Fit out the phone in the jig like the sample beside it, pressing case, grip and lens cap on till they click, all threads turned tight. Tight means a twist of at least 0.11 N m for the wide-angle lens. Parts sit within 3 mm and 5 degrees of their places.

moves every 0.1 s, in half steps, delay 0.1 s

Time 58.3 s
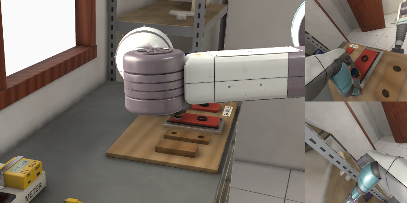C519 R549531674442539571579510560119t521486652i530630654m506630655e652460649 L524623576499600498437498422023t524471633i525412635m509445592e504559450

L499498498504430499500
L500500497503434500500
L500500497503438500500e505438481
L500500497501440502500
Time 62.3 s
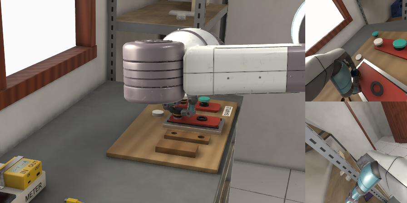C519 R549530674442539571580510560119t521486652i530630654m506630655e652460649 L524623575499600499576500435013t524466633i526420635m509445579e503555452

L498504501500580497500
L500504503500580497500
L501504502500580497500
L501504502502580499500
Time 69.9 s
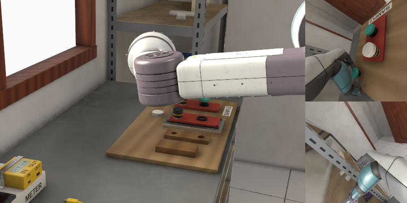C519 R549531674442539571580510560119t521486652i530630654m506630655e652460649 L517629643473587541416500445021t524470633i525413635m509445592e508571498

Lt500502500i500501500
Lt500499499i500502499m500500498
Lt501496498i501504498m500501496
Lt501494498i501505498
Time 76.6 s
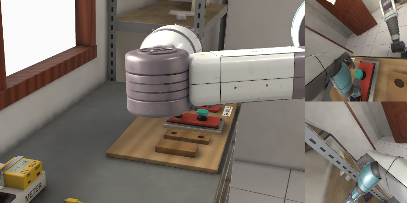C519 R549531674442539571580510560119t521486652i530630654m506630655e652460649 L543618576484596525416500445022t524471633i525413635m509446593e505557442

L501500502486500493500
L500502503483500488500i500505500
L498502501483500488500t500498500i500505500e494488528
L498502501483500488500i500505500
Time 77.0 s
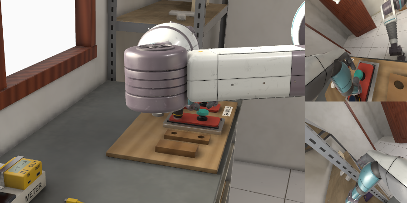C519 R549531674442539571580510560119t521486652i530630654m506630655e652460649 L543618576491598515416501445014t524466633i526419635m509446593e504556447

L500500500481500490500t500498500i501505500
L501502502481500490500t500497500i500505500
L500502503484500490500t500496500i500505500
L498504501489500493500t500496500i501505500
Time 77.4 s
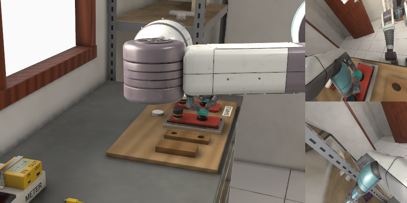C519 R549531674442539571580510560119t521486652i530630654m506630655e652460649 L543618576498600504416500445009t524464633i526425635m509446593e503555452

L499506498t500497500i501505500
L502510499t500496500i501505500
L500514500t500496500i500505500
L498516501t500496500i500505500
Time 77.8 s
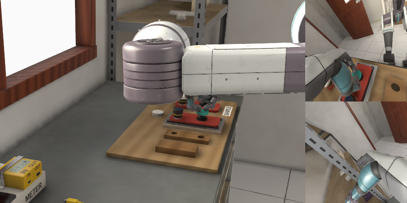C519 R549531674442539571580510560119t521486652i530630654m506630655e652460649 L544620575500600500416500445000t524459633i528431635m509446593e503556454

L497520500t500496500
L496524498t500497501
L496526498t500497501
L496528498t501498502
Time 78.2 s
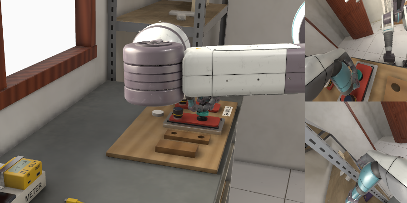C519 R550530674442539571580510560119t521486652i530630654m506630655e652460649 L544620576500600500416500445000t523453631i528437633m509446593e503557455

L497530497t501498502e500508497
L497530497
Lt501498502
Lt501498502
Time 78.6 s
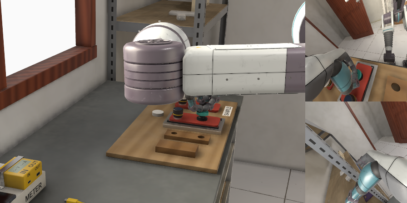C519 R550530674442539571580510560119t521486652i530630654m506630655e652460649 L543620576500600500416500445000t523452632i528436633m509446593e503556455

hold
Lt501502502i499493503
L499520498t501507502i498487503
L500506500t501512502i497482503
L495492504504498502500t502519504i497477504
L488484507507496505500t501521504i496476503
L474480516513494510500t500517502i497479501e501486486
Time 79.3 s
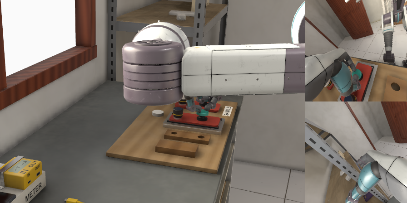C519 R549531674442539571580510560119t521486652i530630654m506630655e652460649 L542619576499600501417500444015t525466634i526416635m509446593e503556454

L461480525519492513500t499507499i499493500e502484483
L447486533521492516500t499501498i500502499e502492483
L438492535522492518500t500498499i501506500e501502486
L437498536524492517500e502512490
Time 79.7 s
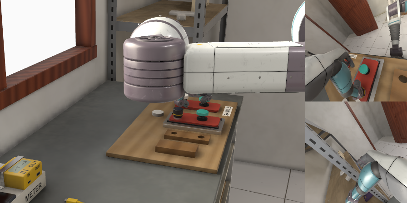C519 R549530674442539571580510560119t521486652i530630654m506630655e652460649 L533616582489599513420499440030t524476634i524406635m509446593e503554451

L437504536523492515500t500499500i500502500e502516490
L438508538523492515500e502520496
L438514538521492513500e502524499
L444522536516492510500
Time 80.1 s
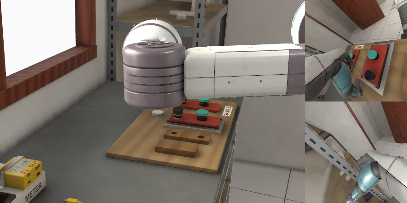C519 R549531674442539571580510560119t521486652i530630654m506630655e652460649 L521616589479594526423501436028t524475634i524408635m509446593e503557450

L451524532511492507500
L465526524506494508500
L479522515505494509500
L492514506
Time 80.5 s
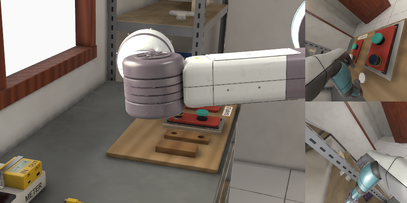C519 R549531674442539571580510560119t521486652i530630654m506630655e652460649 L511621596472591532426501432028t524475634i525408635m509446593e503562452

L498506501
L500502500501500502500
hold
hold
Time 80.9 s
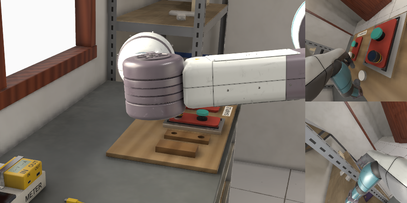C519 R549531674442539571580510560119t521486652i530630654m506630655e652460649 L509623597470589533427500431028t524475634i525408635m509446593e504562452

L500510500t500499500i500501500
L497520500t500497499i500502499
L497528500t500499500i500501500e501510504
L500528500e501508504
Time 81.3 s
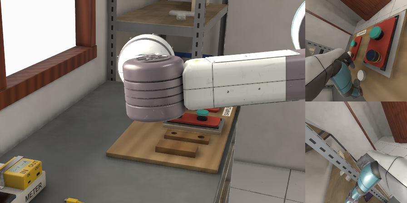C519 R549531674442539571580510560119t521486652i530630654m506630655e652460649 L509625597469589533427500431026t524474633i525409635m509446593e504564452

L500524500
L500518500
hold
L500504500
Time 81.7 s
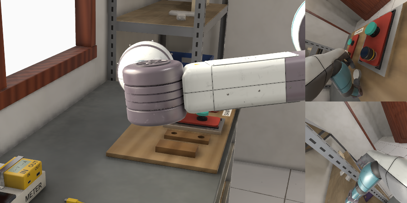C519 R549531674442539571580510560119t521486652i530630654m506630655e652460649 L509630597469589533427500431026t524473633i525410635m509446593e504566452

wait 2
Lt500499500i500502500
Lt500495500i500505500
hold
Li500505500
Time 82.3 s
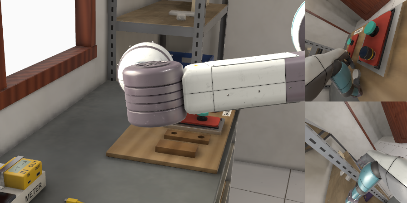C519 R549531674442539571580510560119t521486652i530630654m506630655e652460649 L509630597469589533427500431023t524472634i525412635m509446593e504566452

Li500505500
Lt500499500i500505500
Lt500501499i500501499
Lt501499499i501501499m500500497
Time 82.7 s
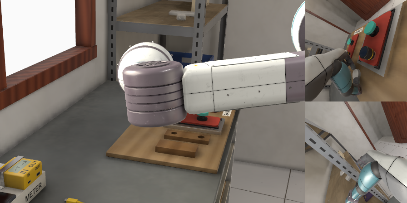C519 R549531674442539571580510560119t521486652i530630654m506630655e652460649 L509630597469589533427500431018t524469634i525417636m509446593e504566452

Li500501499m500501496
Lt500496499i500503499m500501496
Lt500497499i500504499m500500496
Lt500496499m500500496
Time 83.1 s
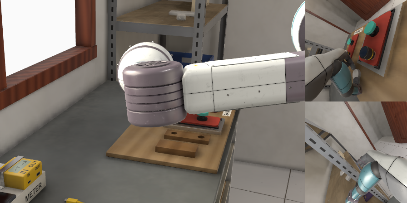C519 R549531674442539571580510560119t521486652i530630654m506630655e652460649 L509630597469589533427500431017t524469633i526417635m509446589e504566452

Li501505499m500500496
L500500500t501495498i501506498m500500496
L500492500m500500496
L500482500
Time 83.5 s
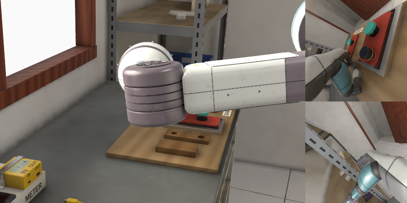C519 R549531674442539571580510560119t521486652i530630654m506630655e652460649 L509630597469589533427500431017t524468633i526417635m509446583e504566452

L502468496t500495498m500499497
L508458488e498472488
L522442469e500460469
L538436451m500499499e504452448
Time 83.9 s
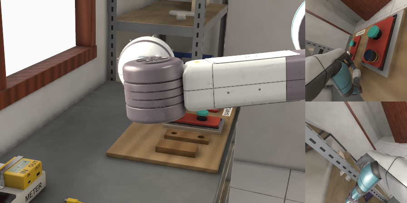C519 R549531674442539571580510560119t521486652i530630654m506630655e652460649 L510623595469589533427500431017t524468634i526417635m509445580e504560449

L551446430
L557468422
L549494431
L536510450
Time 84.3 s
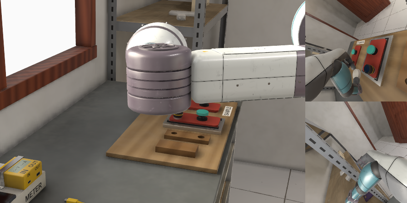C519 R549531674442539571580510560119t521486652i530630654m506630655e652460649 L519613583469589533428500431018t524468634i526417635m509444579e506555438

L518512475
L506506492
hold
hold
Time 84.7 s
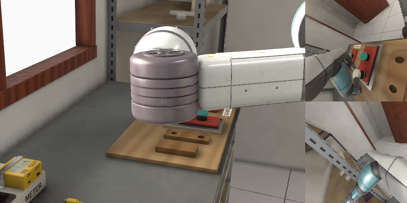C519 R549531674442539571580510560119t521486652i530630654m506630655e652460649 L524615576469589533427500431018t524468634i526417635m509444579e508556431

hold
L500504500
L500506503
L500508503e498494501
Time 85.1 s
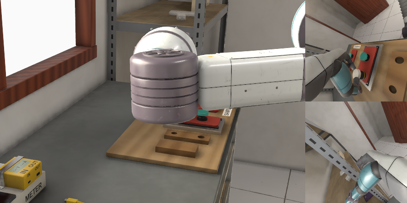C519 R549531674442539571580510560119t521486652i530630654m506630655e652460649 L524615576469589533427500431018t524468634i526417635m509444579e508556432

L500506500498500501500e498490501
L500506500
L500506500
L500506500
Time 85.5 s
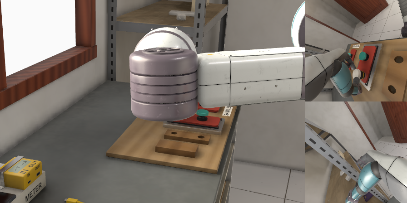C519 R549531674442539571580510560119t521486652i530630654m506630655e652460649 L524617576469589532427500431018t524468634i526417635m509444579e507555432

L500506500
L500506500
L500506500
L500506500
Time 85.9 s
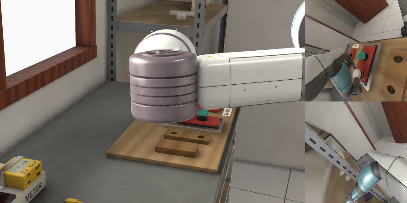C519 R549531674442539571580510560119t521486652i530630654m506630655e652460649 L524618576469589532427500431018t524468634i526417635m509444579e507556432

L500500500
hold
hold
hold
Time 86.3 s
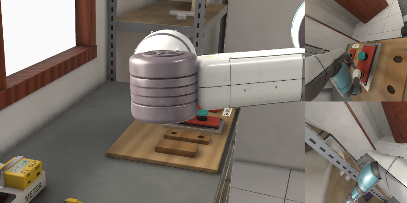C519 R549531674442539571580510560119t521486652i530630654m506630655e652460649 L524618576469589532427500431018t524468634i526417635m509444579e507556432

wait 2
Lt500496498
Lt500498499i500503499
Lt500501500i500499500
hold
Li500499500
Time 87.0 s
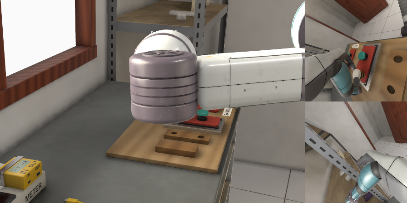C519 R549531674442539571580510560119t521486652i530630654m506630655e652460649 L524618576469589532427500431018t524469634i526417635m509444579e507556432

Lt500502500i500499500
Lt500503500i500498500
Li499496500m500501503
Lm500501507
Lm500502509
